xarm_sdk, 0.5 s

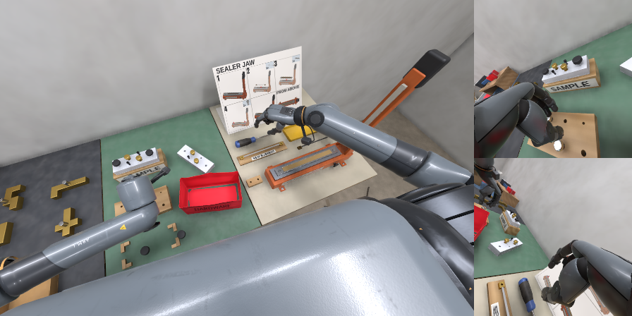R 509 -243 177, 27 28 -92, 63 67 39, 24, tips 16 19 123, 26 73 125, 6 44 75, -13 40 67. L 411 238 99, -2 2 -100, -73 -68 0, 29, tips 17 -24 124, 26 -70 124, 6 -70 125, -13 -40 66. Base. Camera 114 -18 719, 48 -14 -87, -28 -96 0
right.set_servo_cartesian([508.8, -243.3, 176.8, 156.7, 0.2, 136.4])
right.set_gripper_position(208)
right.move_thumb(16.4, 18.5, 123.5)
right.move_index(25.9, 73.5, 125.1)
right.move_middle(5.6, 43.7, 74.9)
right.move_ring(-13.1, 40.4, 66.6)
left.set_servo_cartesian([410.7, 238.4, 99.4, -179.9, 1.5, -47.1])
left.set_gripper_position(260)
left.move_thumb(16.8, -23.9, 123.6)
left.move_index(25.6, -69.7, 124.4)
left.move_middle(5.6, -69.8, 124.6)
left.move_ring(-13.1, -39.9, 66.2)
base.move(0.0, 0.0, 0.0)

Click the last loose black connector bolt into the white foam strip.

right.set_servo_cartesian([509.1, -243.5, 176.7, 156.7, 0.2, 136.4])
right.set_gripper_position(206)
right.move_thumb(16.5, 18.5, 123.5)
right.move_index(26.0, 73.5, 125.1)
right.move_middle(5.6, 43.7, 75.0)
right.move_ring(-13.1, 40.4, 66.7)
left.set_servo_cartesian([364.3, 299.5, 86.6, -180.1, 0.8, -47.6])
left.set_gripper_position(258)
left.move_thumb(16.9, -23.7, 123.6)
left.move_index(26.1, -69.1, 124.4)
left.move_ring(-13.4, -39.7, 65.7)
